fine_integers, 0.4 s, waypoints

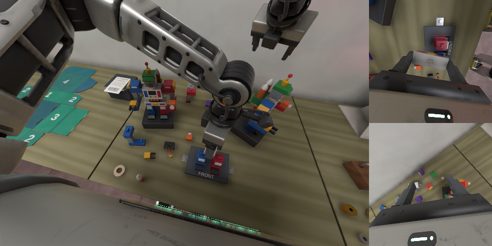R 561 -155 275, 55 -28 -79, -46 -89 0, 79. L 305 -36 112, 0 -4 -100, -96 27 -1, 81. Base. Head 12 54. Camera 112 15 456, 58 12 -81, 21 -98 0
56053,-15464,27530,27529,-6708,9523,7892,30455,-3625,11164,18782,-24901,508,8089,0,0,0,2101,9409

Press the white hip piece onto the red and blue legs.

56054,-15471,27513,27530,-6706,9522,7892,28694,-3497,11479,11688,-29260,129,7098,-17,-1,1,2095,9409
